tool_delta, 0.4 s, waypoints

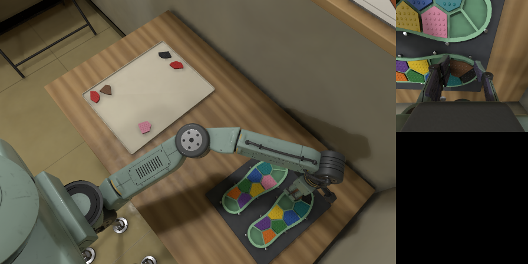R 338 907 191, 0 100 0, 77 0 64, 52. Base. Camera 962, 0 91 40, 100 0 0

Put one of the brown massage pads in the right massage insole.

R499500501500500500492 B499500500
